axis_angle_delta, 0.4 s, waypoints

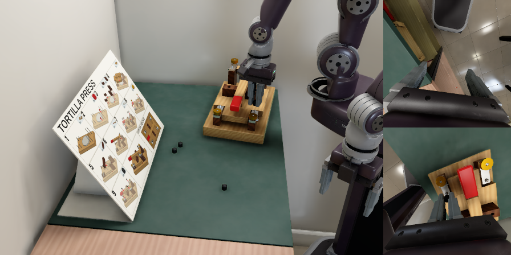R 163 -371 977, 0 0 -100, 29 -96 0, 13. L 349 14 954, 0 0 -100, 0 100 0, 94. Base. Camera 1078 224 1602, -61 -57 -56, -68 73 -1

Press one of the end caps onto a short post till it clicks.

right position: -0.2 0.0 -0.3; rotation: -0.34 0.56 0.76 0.6; gripper: 0.0
left position: 0.0 0.0 0.0
base: 0.0 0.0 0.0
